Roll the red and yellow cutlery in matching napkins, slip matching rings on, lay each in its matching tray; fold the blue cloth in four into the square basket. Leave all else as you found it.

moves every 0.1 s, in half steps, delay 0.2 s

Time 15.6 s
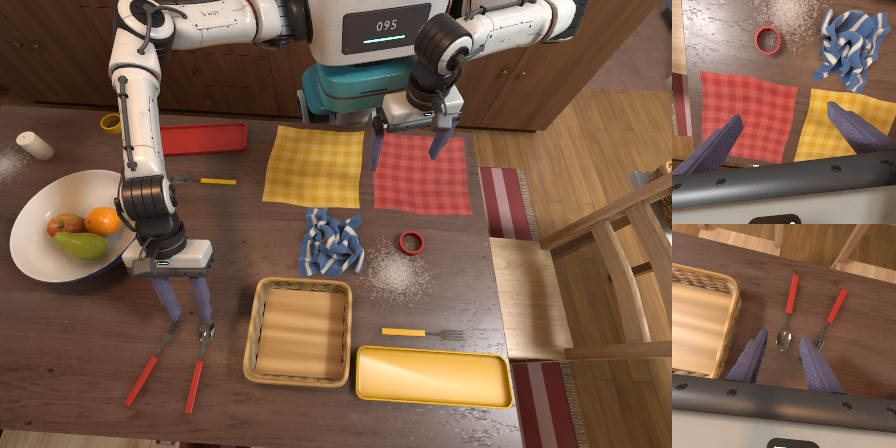C565 R432661271499586449400499499042e419586379 L538639354500600500403500475128e599584396

R500506458490504500500
R501504476494502500500
R500502490
R498500498498500500497
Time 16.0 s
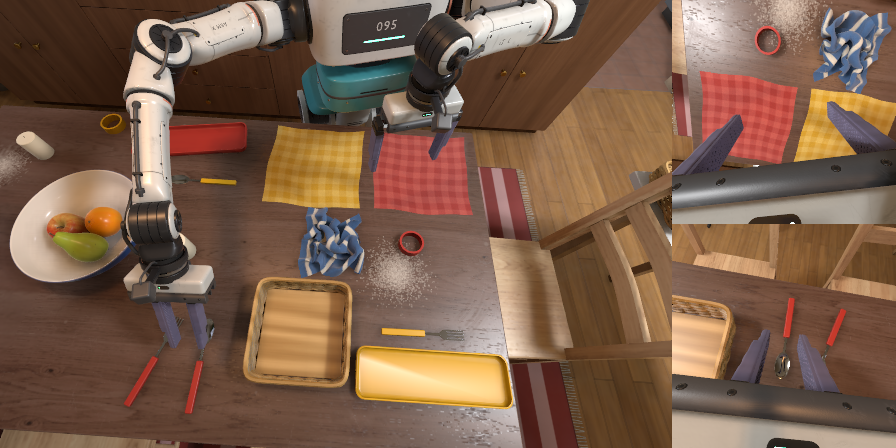C565 R432663260498582442400500503042e425592373 L538639354500600500403500475128e599584396

R500500500498500500497
hold
hold
hold
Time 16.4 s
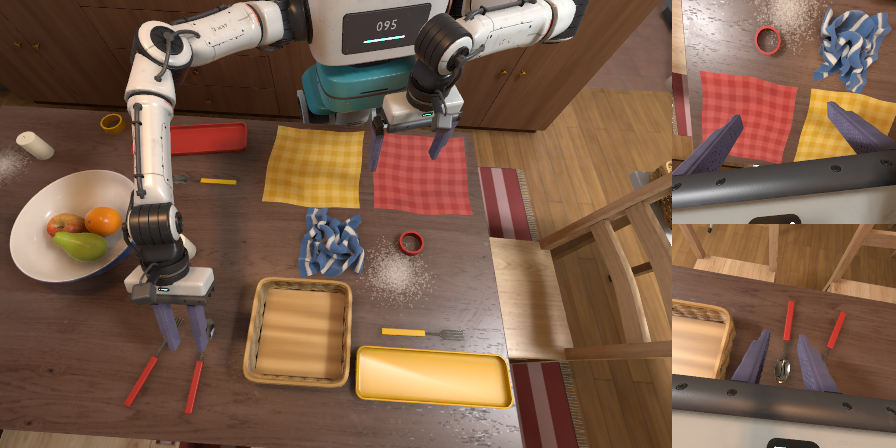C565 R432663260499581441400500503042e425592372 L538639354500600500403500475128e599584396

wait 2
R496496506
R491490516
R483482529
R476474541
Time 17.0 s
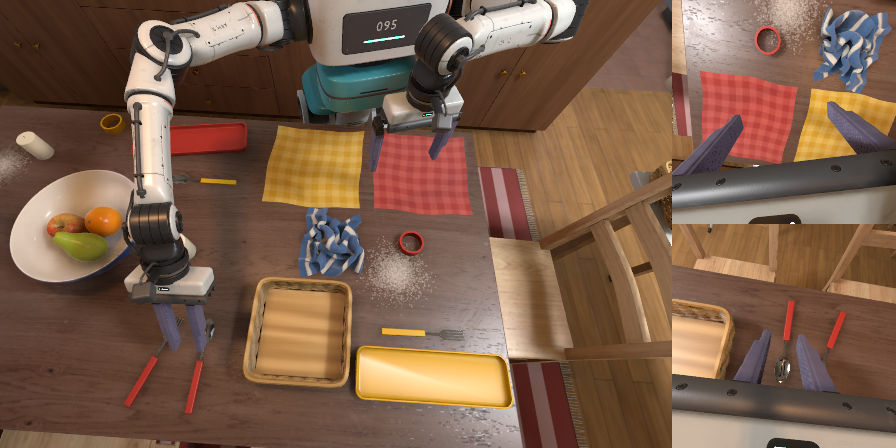C565 R432663260498581441400500503039e424592373 L538639354500600500403500475128e599584396

R472468551
R468466557
R468466559
R468464559
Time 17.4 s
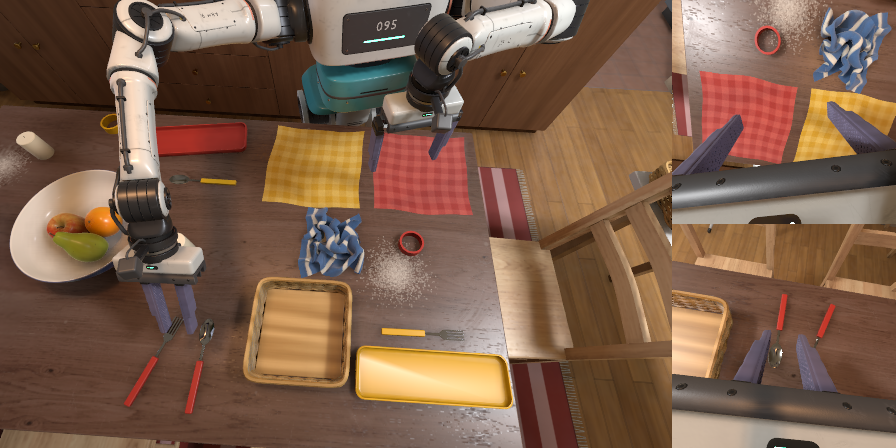C565 R427657269498580441400500503039e416587381 L538639354500600500403500475128e599584396

R468464559e458494558
R468466557
R470468553
R472474547
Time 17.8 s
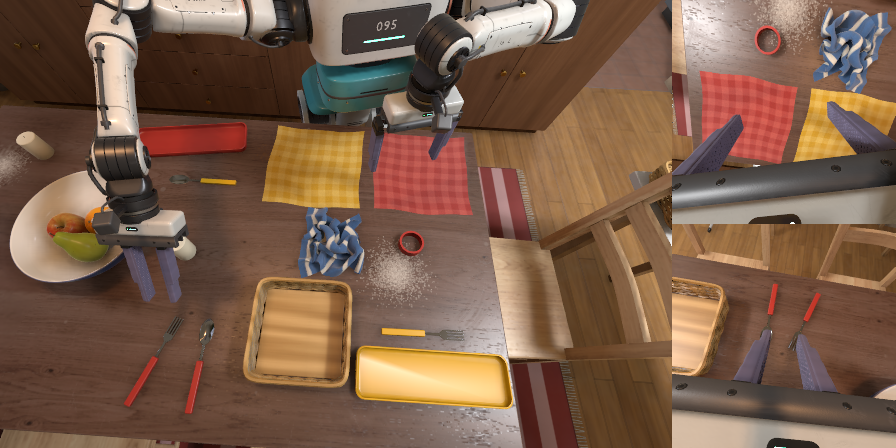C565 R420649282499580440400501503039e405585395 L538639354500600500403500475128e599584396

R481482533
R489488520
R494494510
hold
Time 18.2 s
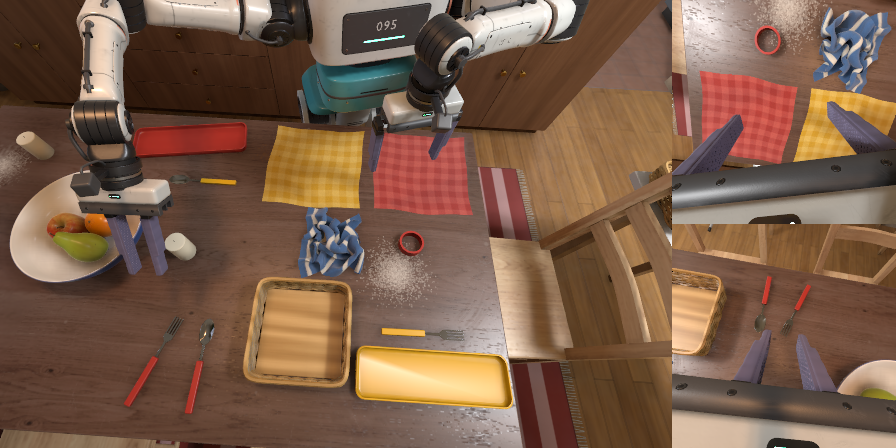C565 R414643292499580441400501503039e398589405 L538639354500600500403500475128e599584396

hold
hold
hold
R496500500
R488498502500502500500
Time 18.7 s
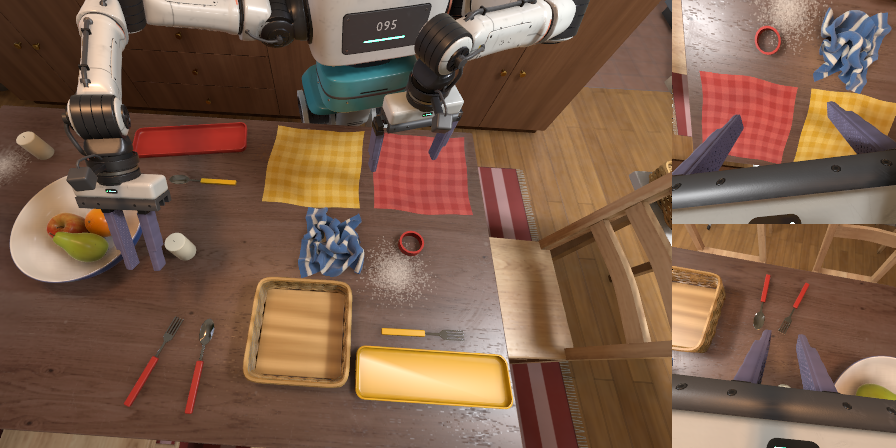C565 R413643293499581441400500503039e397589406 L538639354500600500403500475128e599584396

R476496505500504500500
R464496509498506502500
R454500510498508500500
R447502514498510500500
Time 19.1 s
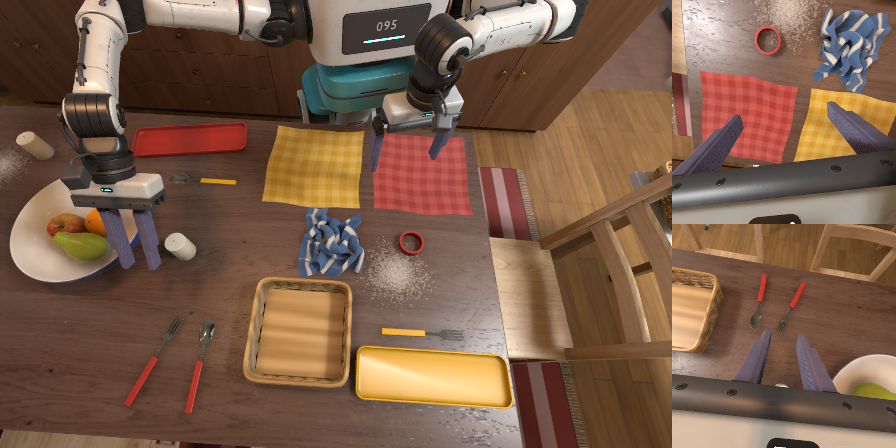C565 R411642293498581441400500504039e396590407 L538639354500600500403500475128e599584396

R443506516498510500500
R445512514498510498500
R449518514500510498500
R459524512502508498500
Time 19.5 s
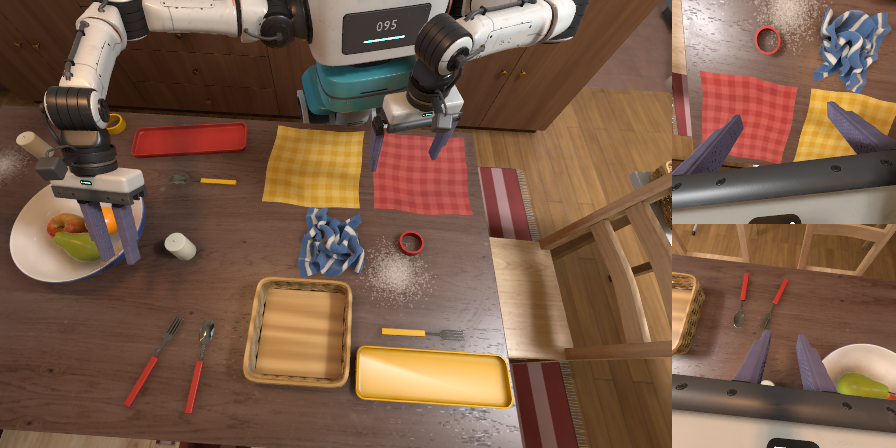C565 R399642296494580440401501511039e393598411 L538639354500600500403500475128e599584396

R470528507502506496500e496562496
R482532501502506496500e500572488 Le500500500
R498536494502504496500e507566482
R517528483502500496500e515562469
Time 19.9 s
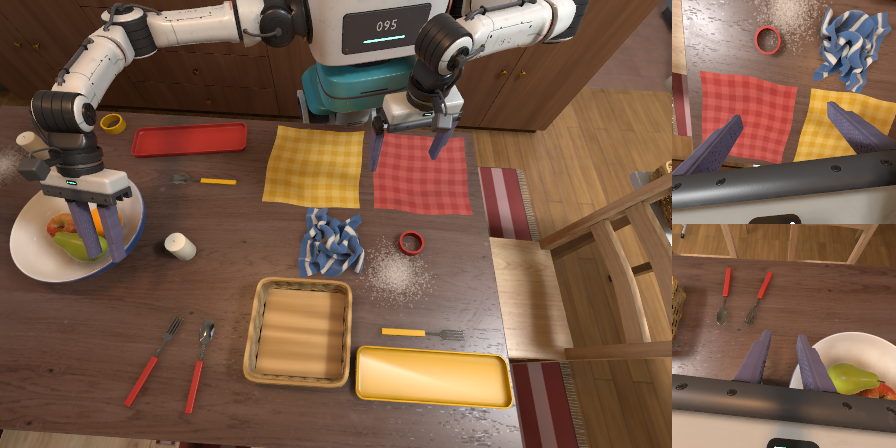C565 R390647299493580440401504517039e391611412 L538639354500600500403500475128e599584396

R529526479504496498500e522556459
R541516472502494500500e528550453
R551506466502494500500
R557498464502492500500
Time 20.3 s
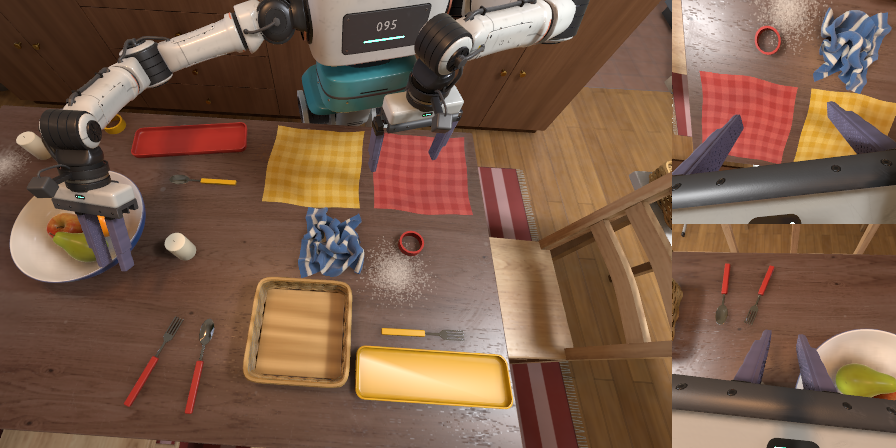C565 R393654296495581442402506517039e394625405 L538639354500600500403500475128e599584396

R559488464500492502500
R557480466498492504500
R555474470498492506500
R551472474498492506500
